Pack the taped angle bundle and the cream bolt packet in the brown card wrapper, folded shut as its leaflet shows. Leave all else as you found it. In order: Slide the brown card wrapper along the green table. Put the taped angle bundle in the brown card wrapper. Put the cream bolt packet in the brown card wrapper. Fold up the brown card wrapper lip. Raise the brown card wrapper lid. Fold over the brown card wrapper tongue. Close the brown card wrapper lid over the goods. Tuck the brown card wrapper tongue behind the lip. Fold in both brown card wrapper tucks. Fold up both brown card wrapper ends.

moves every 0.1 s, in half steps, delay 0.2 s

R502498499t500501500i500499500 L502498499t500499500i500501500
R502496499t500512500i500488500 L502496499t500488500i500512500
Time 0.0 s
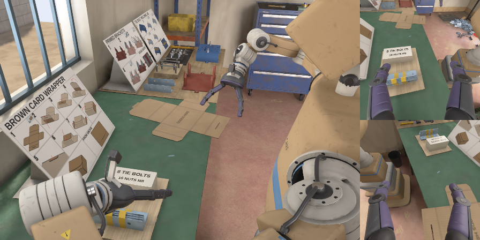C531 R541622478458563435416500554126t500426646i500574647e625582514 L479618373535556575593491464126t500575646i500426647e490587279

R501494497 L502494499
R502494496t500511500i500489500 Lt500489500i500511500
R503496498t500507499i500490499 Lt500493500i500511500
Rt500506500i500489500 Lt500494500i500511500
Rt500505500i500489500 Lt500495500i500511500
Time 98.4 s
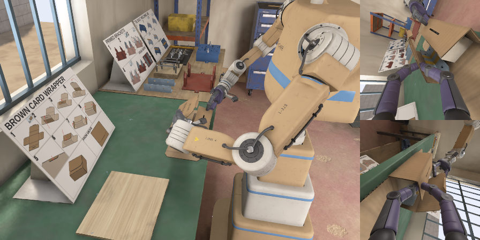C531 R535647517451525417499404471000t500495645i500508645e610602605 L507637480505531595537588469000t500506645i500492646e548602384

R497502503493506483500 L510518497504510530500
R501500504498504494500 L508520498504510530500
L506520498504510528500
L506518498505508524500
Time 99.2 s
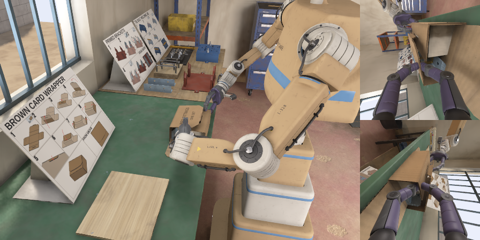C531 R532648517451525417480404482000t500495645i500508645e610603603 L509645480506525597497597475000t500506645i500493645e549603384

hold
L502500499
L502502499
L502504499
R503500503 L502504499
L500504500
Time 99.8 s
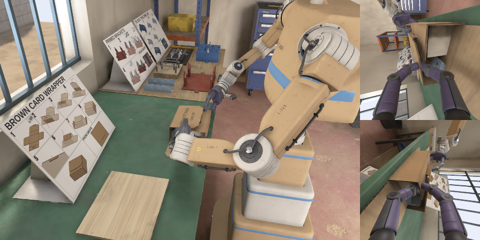C531 R532648517451525417480404482000t500495645i500508645e610603603 L509645480506525597497597475000t500506645i500493645e549603385

L500504500
L502504499
L502502499t500471480i500543464
L502502499
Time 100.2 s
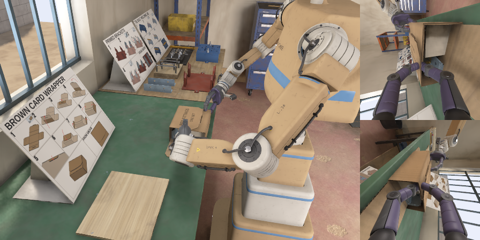C531 R532648517451525417480404482000t500495645i500508645e610603603 L509646480506525597497597475000t500506645i500493645e549603385

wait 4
Rt500517491i500476487 L502500499t500485492i500526486
R502498501t500499500i500499500 Lt500499500i500501500
R502496501t500498500i500502500 L502498499t500502500i500498500
Rt500496500i500504500 Lt500504500i500497500
R502496501t500492500i500507500 L502496501t500508500i500495500
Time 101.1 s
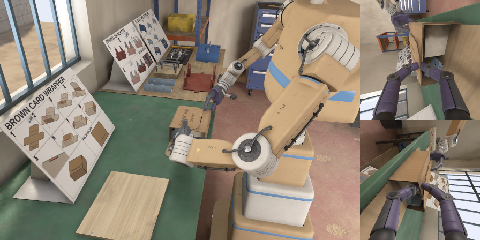C531 R533648518451525417480404482000t500494645i500509645e610603603 L509647480506525597497597475000t500506645i500492646e549603385

Rt500491500i500508501 L502494501t500509500i500494500
R504494499t500493500i500504501 Lt500506501i500494501
R504494501t500497500 L503494497i500497501
R508496514 L503494482i500500501
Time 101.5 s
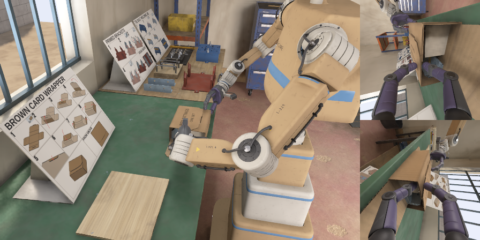C531 R533647518450526417480404482014t500485646i500516646e610603604 L509646480506525597497597475013t500515645i500485646e549603385

R515496529t500493500i500506500 L503496466t500507500i500494500
R518496541502500499500t500483500i500516500 L504498455500498500500t500518500i500484500
R516496549504504501500i500516500 L508496450498494499500
R510494564512510499500 L513496442491484498500t500511500
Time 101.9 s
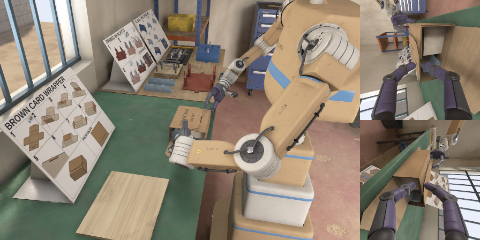C531 R535647522450526417480404482022t500480646i500519647e612601606 L509646475506526597497597475021t500519646i500482647e549602383

R500490573520516496500 L518496441487474499500
R498494573523520493500 L521494442487470498500
R495502568521520494500 L521494444484468496500
R498518542513512496500 L520500446486468496500
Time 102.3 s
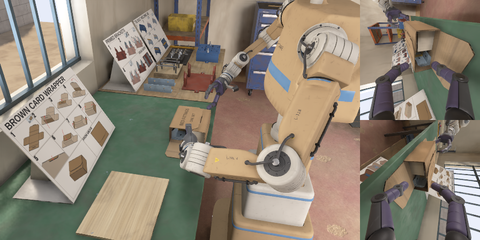C531 R536646537444536425475407473049t500467646i500533647e617593612 L512646462492533594502594467049t500533646i500468647e560601371

R498530515 L517508451489472497500
R501522502502502499500 L510522470493482498500
R502506499 L505530488
L503522497
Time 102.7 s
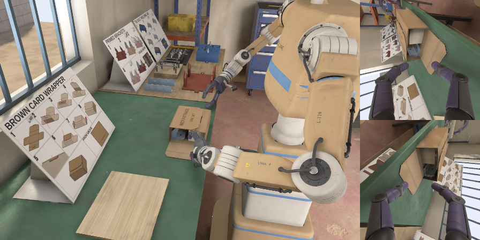C531 R535651545440543433471410468050t500466646i500533647e620589614 L515648451474543586513590459049t500533646i500467647e574596359

hold
hold
hold
hold
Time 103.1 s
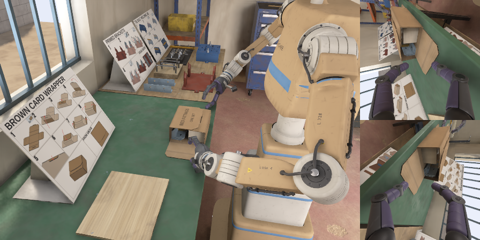C531 R535651545440544434470410467050t500466646i500533647e620590614 L515651450473543586514590459049t500533646i500467647e576598360

hold
R502504499 L502504499
R502508499 L502510501
R502510499 L502510501
R502510499 L501510502
R501508496 L502508506
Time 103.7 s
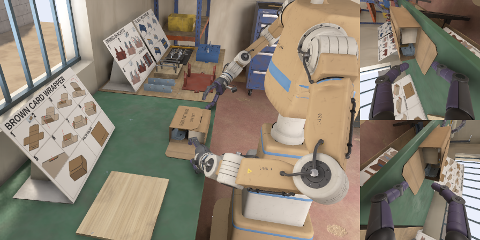C531 R535653545440544434470410467050t500466646i500533647e620591614 L515653450473543586514590459049t500533646i500467647e576598360

R500504492 L504504507
R500504492t500499501 L505504509500500500500
R501502489 L505504511t500502500
R501502487t500498501 L505502511t500503500
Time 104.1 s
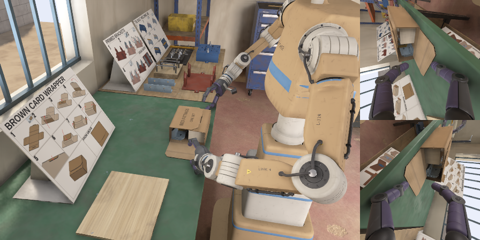C531 R535654544440544434471410467049t500467645i500533647e619592613 L515654451473544586513590459048t500532646i500467647e575599361

R499500488t500497501 L505502511
R499500490t500496500 L505502511
R500500485 L507502510t500504501
Rt500496501 L507502510
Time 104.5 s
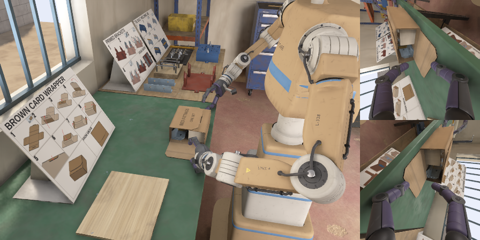C531 R535655543440545434470411466047t500469646i500533647e619592612 L515654453473545585513589457048t500532646i500467647e575600362

Rt500496501 Lt500504501
hold
Rt500495501
R501500487t500495502
R501498487 L507500510t500505502
R501496487t500495502 L507498510
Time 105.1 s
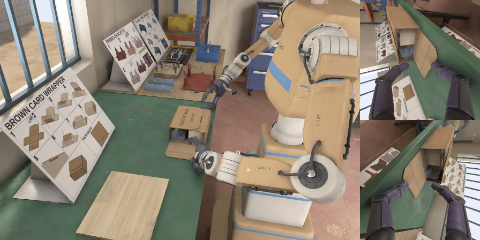C531 R535654543440546435470411466049t500467645i500533647e619593612 L515654453472545585513589457049t500533645i500467647e575600362

R501494487 L507496510
R501494487 L507494510
R501492487 L507494510
R501490489t500499501e494500500 L507492510
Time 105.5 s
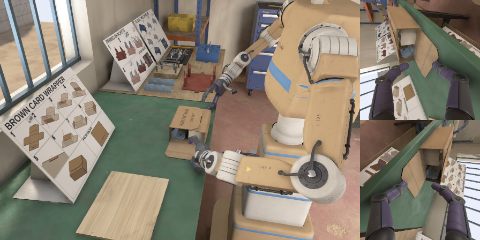C531 R534653543440546435470411466052t500464647i500533647e619592613 L515653453472545585513589457051t500535647i500467647e575600362

R503490489t500501500 L507490510t500499500
R503488489t500504500 L509488508t500497500
R503484489t500506499 L509486508t500495500
R503482489t500508499 L509484510t500493499
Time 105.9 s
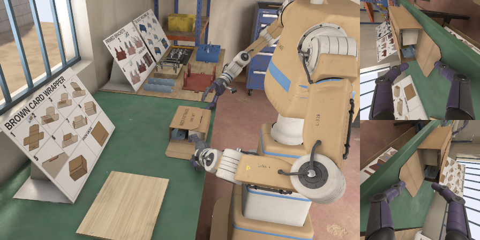C531 R534652542440546435470411466057t500460647i500533647e618591613 L515652454472545585513589457056t500540647i500467647e575599361

R502480487t500509499 L508482512t500492499
R502478485t500509499 L508480512t500491499
R501476481t500509499 L509476516t500491499e493496498
R500476479t500509499 L509476518t500491499
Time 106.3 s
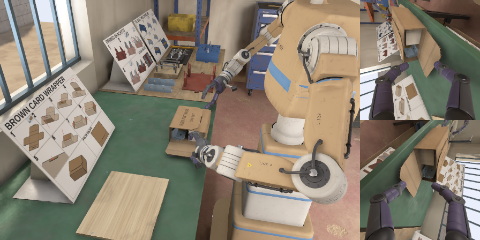C531 R534649542440546435470411465054t500462646i500533647e618590614 L515649454472545585513589457054t500538646i500467647e575598361

R500474477t500508499 L510476520t500491499
R500474477 L508476521
R498476486491502498500 L506478513507498494500
R498482501488504495500t500500501 L500482500507494490500t500500501
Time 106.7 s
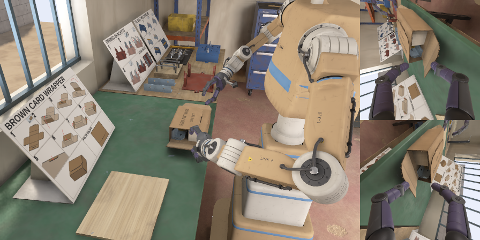C531 R534644540440546435470411465046t500470645i500533647e618588615 L516644456472545585513589457046t500530645i500467647e574596359

R501488516486510487500t500497501 L494486485510490483500t500503501
R503492526482516482500t500495501 L493492475510484476500t500505501
R502496522482520480500 L494498479509480474500
R502500514482524480500 L496500487509478474500
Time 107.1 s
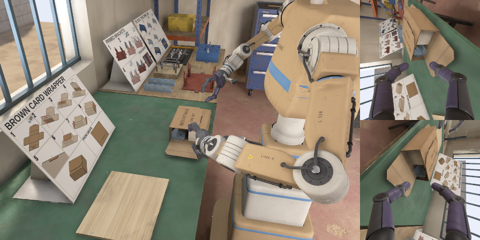C531 R534641541440545434464411473045t500471645i500533647e619586616 L515641455472544585522590461045t500529645i500467647e574595358

R500502508482524480500 L497500490507476475500t500502500
R500502508482524480500t500499500 L498502492507474475500t500501500
R500500508484524480500 L498502492510476476500
R500500508482524480500 L498502492510476476500
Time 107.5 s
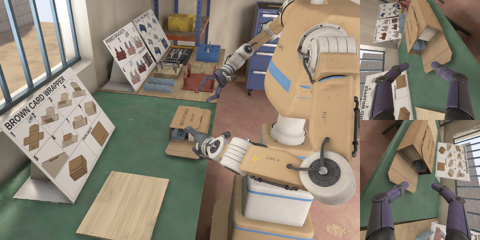C531 R534642545435545439446416496049t500467646i500533647e621585617 L514641451466545583548584474049t500533646i500467647e577595357

R502502506482524482500 L498502492510476476500
R500502506482524482500 L498502494510476476500
R500502508480524483500 L498502492510476476500
R500502508480524483500 L496500493512476476500
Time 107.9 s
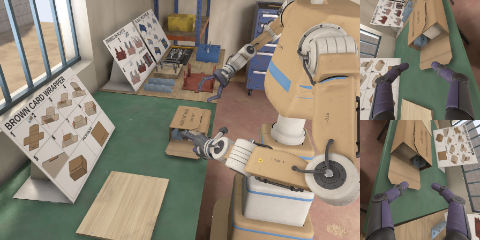C531 R533642547432547444436424515050t500466646i500533647e623586616 L513642450461546580564576488049t500533646i500467647e580596357

R500502508483522484500 L498500494510478478500
R502500506483520486500 L498502494509480481500
R501498504490512493500 L499500496507488488500
L501498498
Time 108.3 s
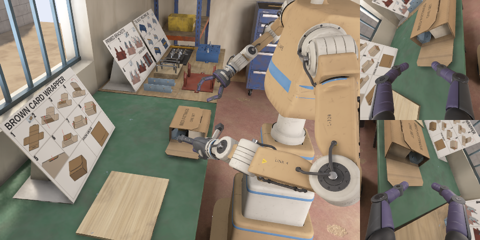C531 R533643549428548450431438539050t500466646i500533647e624587616 L511643448455548575579561508049t500533646i500467647e582597358

R502498499500502500500
hold
hold
hold
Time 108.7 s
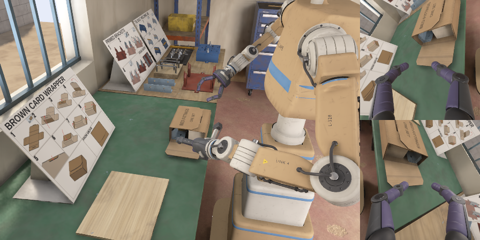C531 R533643549427548452432441544050t500466646i500533647e625587616 L511643448454548575581558512049t500533646i500467647e583597358

R503502497508490506500 L504500501495508510500
R503504497517482514500 L504504501489518520500
R503504497520478517500 L504504501488522524500
R505504496520476517500 L505504503488522524500
R505504496520476517500 L505504503488524524500
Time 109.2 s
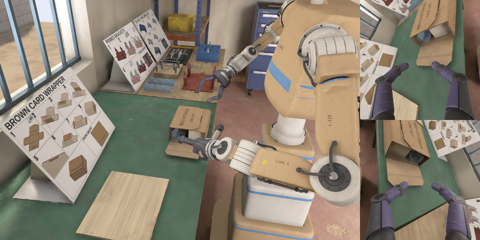C531 R533644549428548450432437538050t500466646i500533647e624587616 L512644448455548575578562507049t500533646i500467647e582597358

R505506496520476519500 L504506501489524526500
R505506496520476519500 L507506502491524526500
R503506497520476519500 L507506502491524526500
R503504497520476519500 L506504500491524526500
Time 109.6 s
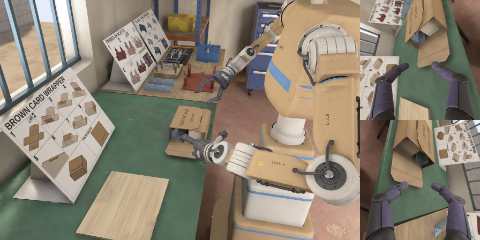C531 R534646548431547444438423512050t500466646i500533647e623587616 L512646449460546579562577486049t500533646i500467647e581596358

R505506496519476522500 L504504501491524526500
R505504496519478522500 L504504501491524526500
R505504496519478522500 L507506502491524526500
R505508494519476522500 L507508502491522527500
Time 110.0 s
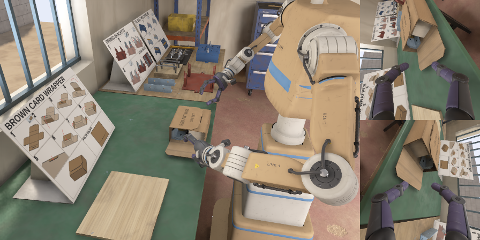C531 R534647547435546440448415492050t500466646i500533647e622587616 L513647449465545583544585473049t500533646i500467647e578596358

R505510494516478520500 L505508503493520525500
R503516495510486514500 L503516503494514516500
R503522495504494505500 L504522505498508507500
R500522494 L504522505
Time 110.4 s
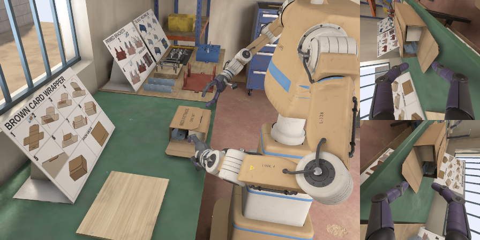C531 R535649546439544434468410470050t500466646i500533647e620588615 L515649450471543585518590460049t500533646i500467647e576596358

R500518494 L504518507
R499508490 L505508509
R500504485 L506504513
R499502482e490506495 L505504517t500502500
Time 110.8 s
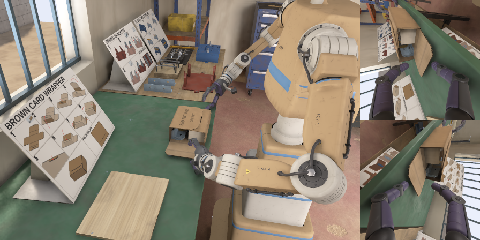C531 R535654545439543433471410468049t500467646i500533647e619592613 L515654451473543586513590459049t500533646i500467647e575599361

R499502484 L505502517
R501502487t500498500
Rt500497501 Lt500503501
hold
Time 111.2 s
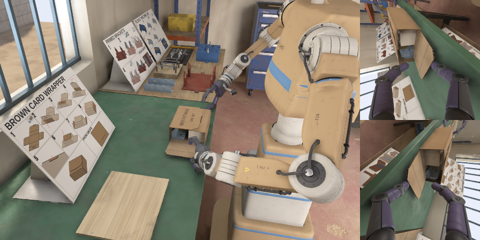C531 R534654542440544434471410467048t500468646i500533647e618592613 L515654453473545585513590457048t500532646i500467647e574599362

hold
R502498499t500496501 L506500507t500504501
R502496499 L506496507
R502494499t500496500 L504494505
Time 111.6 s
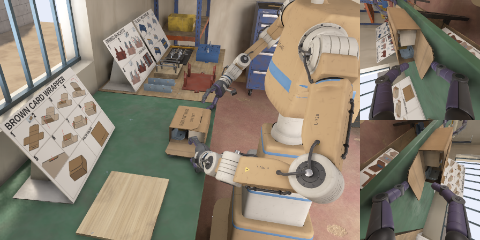C531 R534654541440544434471410467048t500468646i500533647e618593612 L515654454473544585513590458048t500532646i500467647e574599362

R502492499t500496500 L502492501t500504501
R502490499 L502490501t500503500
R502488499 L502490501
R501486498t500501500 L502488499
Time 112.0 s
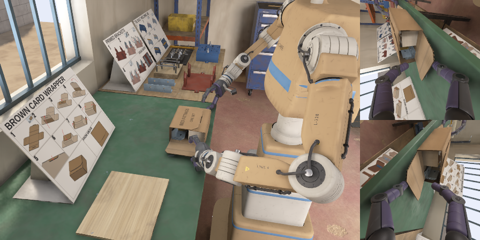C531 R534653541440544433471410467052t500465646i500533647e618592613 L516653455473544586514590459051t500535647i500467647e574600362

R501486498t500503500 L502486499t500499500
R501484498 L502484501t500498500
R501482498 L503482503
R501480496t500502499 L503480503t500497500
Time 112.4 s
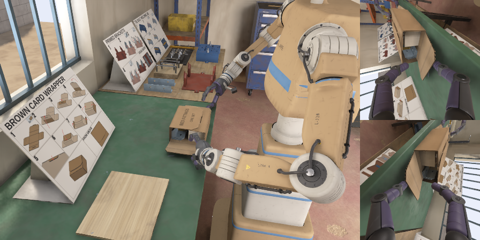C531 R534651541439544433471410468052t500465646i500533647e618591613 L516651455473543586514590459053t500537646i500467647e575599361

R501480496t500502499 L504478505
R500478492 L502478508t500497499
R499474490t500502500 L503476510t500497499
R501474487 L503474510t500497499
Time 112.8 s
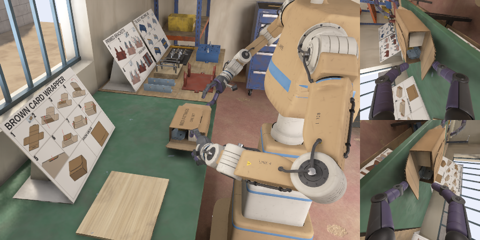C531 R534647540439544433471410468050t500466646i500533647e618590614 L516647456473544586514590459051t500535647i500467647e574598360

R501474487t500503500 L503472512
R500474492499500498500 L504474507502498499500
R500476500497502497500 L502476499501496496500t500497500
R501482516491508490500 L496482485504492486500
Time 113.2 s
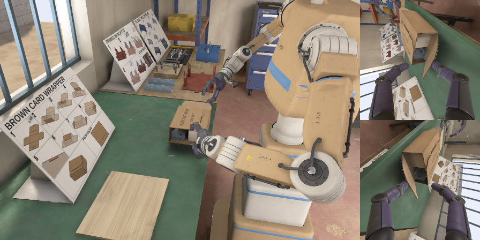C531 R534642538440544433470410468050t500466646i500533647e618589615 L516642458473543586514590459050t500534646i500467647e574597360

R503490530485514484500 L489492470508486479500
R503498526482520480500 L492498473509482474500
R502502516481522478500t500499500 L496500485507478473500t500501500
R501500512481524478500t500498500 L497502490507476473500
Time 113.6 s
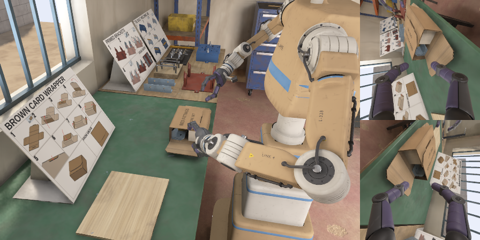C531 R533639542438544435460411478048t500468646i500533647e619585617 L515639454471543585528589464048t500532646i500467647e574594358

R501502510481526478500 L497502490509474474500t500502500
R500502508482526480500 L497502490509474474500
R500502508482524480500 L497502490509474474500
R501502510482524480500 L497502490511474474500
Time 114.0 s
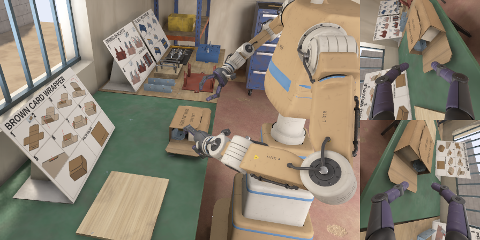C531 R533640545434545440444417499049t500467646i500533647e621585617 L513640452465545582551583476049t500533646i500467647e577594357

R501502510480526481500 L497502490511476474500
R503502510480526481500 L498500492512476476500
R500500508480524483500 L498500492510476476500
R500502508480524483500 L497502490510476478500
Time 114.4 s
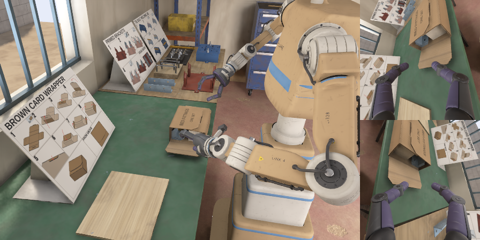C531 R533641547431547445435427520050t500467646i500533647e623585617 L512641450460547579568573492050t500534646i500467647e580595357

R500500508483522486500 L498502492509478481500
R502498506490512493500 L499500496507486488500
R502498501
hold
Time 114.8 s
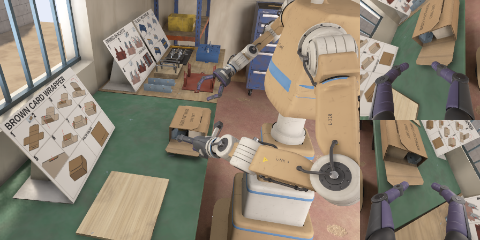C531 R533642549427548451432440542050t500467646i500533647e624586616 L511642448454548575579560510050t500534646i500467647e582596357

hold
R502498499
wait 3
R505500496494510493500t500505500i500495500 L506500500504492493500t500495500i500505500
R509504493486518487500 L511502501510482483500
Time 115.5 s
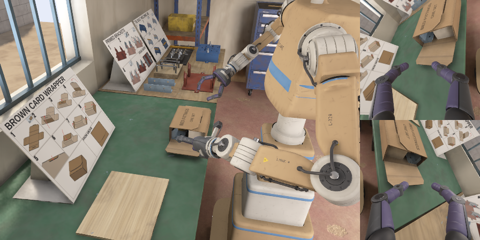C531 R533642549427548451432441544050t500467646i500533647e624586616 L511642448454548574580558512050t500534646i500467647e583597357

R512506492481522485500t500505500i500495500 L513504502512476478500t500495500i500506500
R512506490479524485500t500501500i500498500 L516506504512476478500t500497500i500505499
R512504490477526486500t500508498i500488497 L514506504513476480500t500487497i500519495
R512506492477526486500t500501500i500499500 L514506504515474479500t500495499i500508498
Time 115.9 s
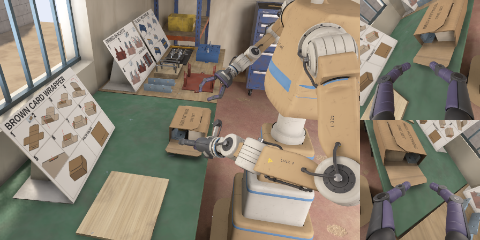C531 R534643548425550456434453559040t500471646i500529647e626588615 L513643448450549571584546527040t500529646i500472647e586598358

R512506490479526485500t500509498i500487497 L514506504515474479500t500501501i500498501e521512508
R512506490479526485500t500498501i500503501 L513506502515474479500t500506502
R512506490477526486500i500503501e507518488 L513506502517474479500t500504501i500492502
R510506493478526488500 L513506502515474479500
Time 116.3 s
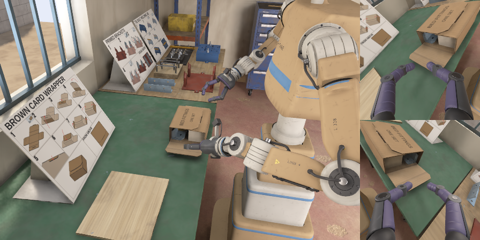C531 R536645546423551461442469575031t500475645i500523646e628592612 L515645449446550567584531545024t500523645i500482645e591601360

R510504491478524488500 L514506504515474479500
R510506491478524488500 L514504504515474481500
R510506493478526490500 L516506504515476481500
R512506492478526490500 L514506504518474482500
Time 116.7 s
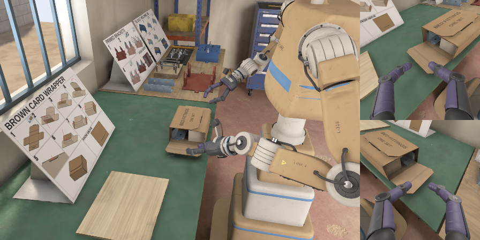C531 R538647544421553468457492590035t500474646i500526647e630596609 L518647450441552561575508566036t500526646i500474647e596604364

R512506490478526490500 L514506504518474482500
R510506491476526490500 L514504504518474482500
R508508491474524491500 L509508504518476482500
R504512493474524491500 L506512505520476482500
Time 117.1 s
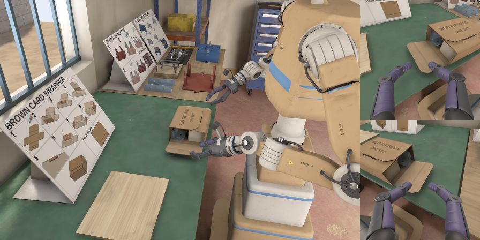C531 R540649543420554474474509596035t500474646i500526647e634601603 L520649451438554557563491577036t500526646i500474647e603607368

R498514494474522491500 L502516506522478481500
R496518495473520491500 L499518504524480481500
R494518495471520492500 L497518505524480481500
R494518495473518491500 L498518507522482481500
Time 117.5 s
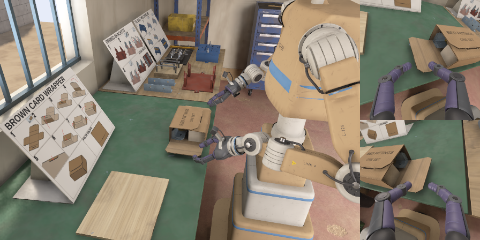C531 R541652542419555477493529595035t500474646i500526647e636605598 L522652452435554554545471584036t500526646i500474647e608610374

R496520493479514493500 L500520508517486487500
R497520488489508497500 L501520512510492493500
R497512482496504499500 L505512517
R498502480 L506504519
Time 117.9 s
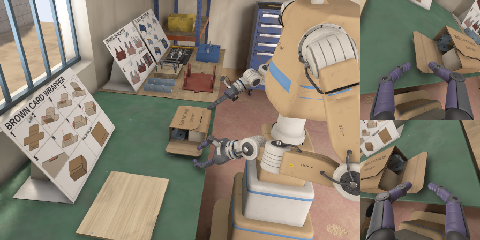C531 R539657540419555477508548587035t500474646i500526647e636608595 L521657453436554554528451583036t500526646i500474647e608612377

R498500478 L506500521499500498500
R498496478 L506496521
R496486478 L504488522i500497501
R497476482t500505500i500496500 L503478518t500495500i500504501
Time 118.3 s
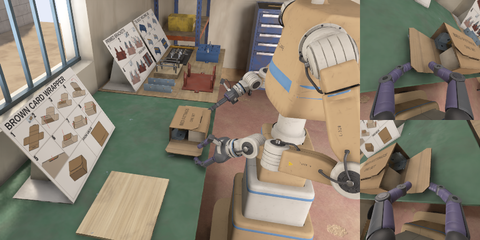C531 R539658536419554478509549587034t500474646i500525646e636611591 L522658457436555554527450583034t500526646i500476646e609615381

R502476491 L504474507i500505500
R504478499i500499500 L504476499t500495500i500502500
R503478503t500505500i500501500 L503478495t500495500i500499499
R503476503t500505500i500502500 L501476496t500495500
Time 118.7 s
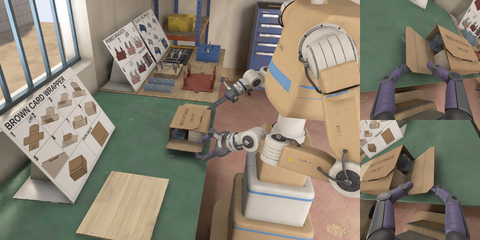C531 R538654533419555477509549587029t500478646i500524647e636613588 L523654460436555554526450583029t500522646i500476647e610616384

R502478499 L502480499499500502500t500495500
R503482495502498501500t500505500e495498504 L503482503499502502500t500495500
R502484491t500505500e494502500 L504484507498502501500t500495500
R501486487502498501500e497506490 L505486509499502502500t500495500i500501500
